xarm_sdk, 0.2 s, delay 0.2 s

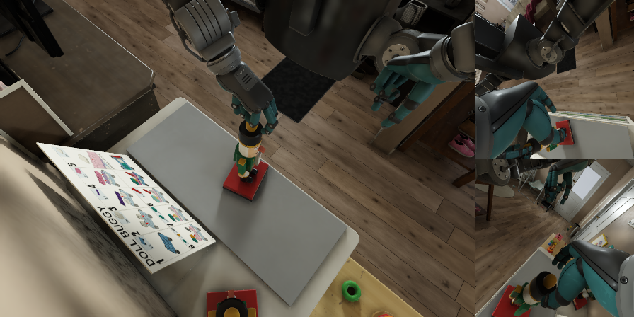R 416 92 325, 2 2 -100, -9 100 2, 64, tips 15 7 125, 23 87 126, 7 86 126, -10 40 66. L 281 302 399, 41 -4 -91, 73 62 30, 25, tips 15 -20 124, 15 -75 126, 6 -44 74, -10 -40 66. Base. Camera 716 308 817, -36 -31 -88, -67 74 2
right.set_servo_cartesian([415.9, 91.7, 325.4, 179.1, 1.0, -175.0])
right.set_gripper_position(570)
right.move_thumb(14.9, 7.2, 125.1)
right.move_index(23.5, 86.8, 125.6)
right.move_middle(6.6, 86.4, 125.7)
right.move_ring(-9.9, 40.3, 65.8)
left.set_servo_cartesian([281.2, 302.2, 398.9, 161.7, 16.3, 125.1])
left.set_gripper_position(219)
left.move_thumb(15.1, -19.5, 124.2)
left.move_index(15.2, -75.0, 125.8)
left.move_middle(6.5, -43.6, 73.8)
left.move_ring(-9.8, -39.9, 66.1)
base.move(0.0, 0.0, 0.0)

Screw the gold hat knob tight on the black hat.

right.set_servo_cartesian([392.6, 49.9, 385.7, 174.3, 6.1, -184.2])
right.set_gripper_position(620)
right.move_thumb(15.0, 3.8, 124.9)
right.move_index(23.4, 89.4, 125.4)
right.move_middle(6.6, 88.9, 125.5)
right.move_ring(-9.9, 40.2, 65.4)
left.set_servo_cartesian([281.1, 302.0, 398.5, 161.7, 16.3, 125.1])
left.set_gripper_position(218)
left.move_thumb(15.1, -19.1, 124.2)
left.move_index(15.2, -75.4, 125.8)
left.move_middle(6.5, -43.7, 74.0)
left.move_ring(-9.8, -39.9, 66.2)
